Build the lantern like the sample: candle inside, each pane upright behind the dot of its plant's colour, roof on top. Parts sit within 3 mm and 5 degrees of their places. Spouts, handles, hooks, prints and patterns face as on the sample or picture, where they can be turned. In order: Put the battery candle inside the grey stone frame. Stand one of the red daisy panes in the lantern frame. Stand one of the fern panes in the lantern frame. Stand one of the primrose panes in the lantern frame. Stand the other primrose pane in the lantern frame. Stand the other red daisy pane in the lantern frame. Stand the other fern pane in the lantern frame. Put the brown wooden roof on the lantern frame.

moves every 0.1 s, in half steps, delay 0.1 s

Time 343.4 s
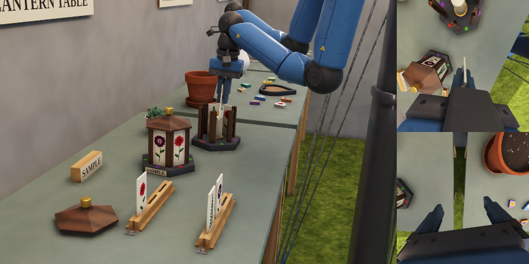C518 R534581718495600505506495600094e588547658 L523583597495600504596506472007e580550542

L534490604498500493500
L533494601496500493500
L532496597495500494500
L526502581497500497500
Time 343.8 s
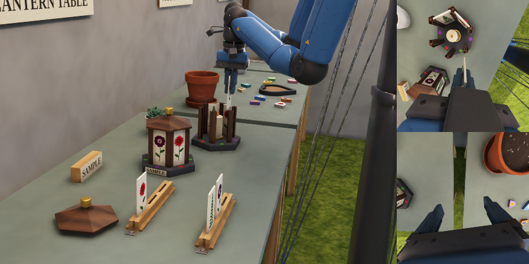C518 R534581718495600505506495600094e588547658 L531581622499600501596501472007e573546557

L520508560
L511512533
L505512510
L500508500
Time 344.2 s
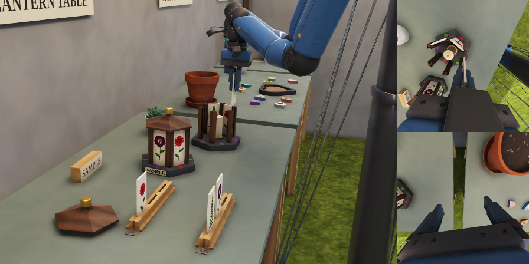C518 R534581718495600505506495600094e588547658 L534583630500600500596500472007e572544562

hold
hold
hold
hold
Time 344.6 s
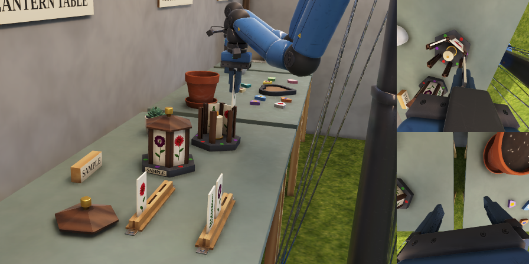C518 R534581718495600505506495600094e588547658 L534584630500600501596500472007e572544562

L502506501
L502512501
L500520500
L501528498
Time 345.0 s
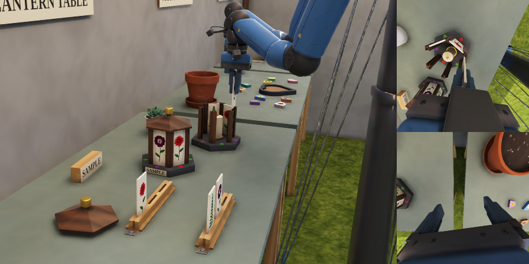C518 R534581718495600505506495600094e588547658 L534587630500600500596500472007e573544562

L501542498
L500552500
L500560500
L500564500
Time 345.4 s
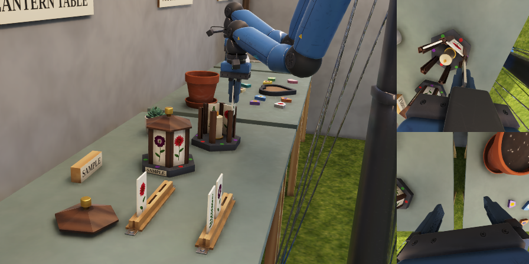C518 R534581718495600505506495600094e588547658 L534598630500600500596500472007e573545561

L500564500
L501560498
L501548498
L500534500
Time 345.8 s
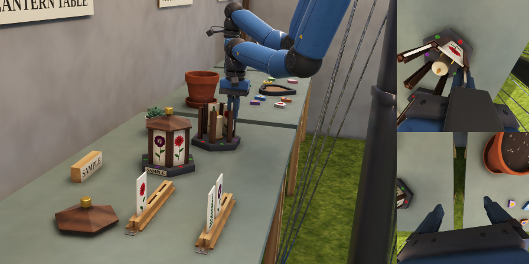C518 R534581718495600505506495600094e588547658 L534611630500600500596500472007e573545561

L500522500
L500512500
hold
L500500500
